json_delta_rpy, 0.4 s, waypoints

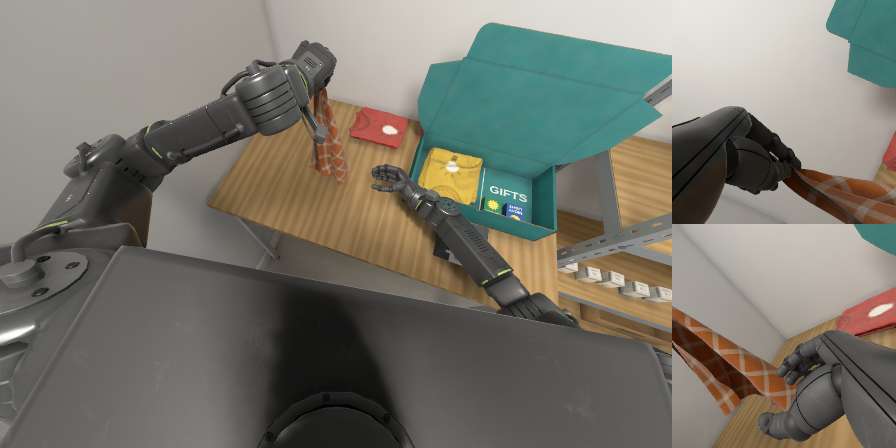R 503 -32 959, -8 99 -9, 100 8 0, 39, tips 12 14 104, 17 65 105, 4 65 105, -11 66 102, -23 67 92. L 548 120 1191, 65 15 -75, -72 46 -53, 0, tips 10 -42 102, 19 -42 105, 1 -44 108, -11 -38 102, -23 -40 92. Base. Camera 112 11 1489, 40 7 -91, 18 -98 0

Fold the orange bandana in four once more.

{"right": {"position": {"x": 0.4, "y": -0.2, "z": 0.2}, "rotation": {"roll": -0.2, "pitch": 0.2, "yaw": 0.3}, "thumb": {"thumb_x": 0.1, "thumb_y": 0.0, "thumb_z": 0.0}, "index": {"index_x": 0.0, "index_y": 0.1, "index_z": 0.0}, "middle": {"middle_x": 0.1, "middle_y": -1.6, "middle_z": -0.1}, "ring": {"ring_x": 0.1, "ring_y": -1.2, "ring_z": 0.0}, "little": {"little_x": -0.1, "little_y": -0.5, "little_z": 0.0}}, "left": {"position": {"x": 0.0, "y": 0.4, "z": 0.0}, "rotation": {"roll": -0.7, "pitch": 0.1, "yaw": 0.0}, "thumb": {"thumb_x": 5.5, "thumb_y": -17.9, "thumb_z": -10.0}, "index": {"index_x": -2.9, "index_y": 13.0, "index_z": -6.1}, "middle": {"middle_x": 3.2, "middle_y": 11.5, "middle_z": -6.0}, "ring": {"ring_x": 0.0, "ring_y": -0.3, "ring_z": 0.0}, "little": {"little_x": 0.1, "little_y": 0.0, "little_z": 0.0}}, "base": {"forward": -0.3, "left": 0.2, "turn_left": 0.0}}
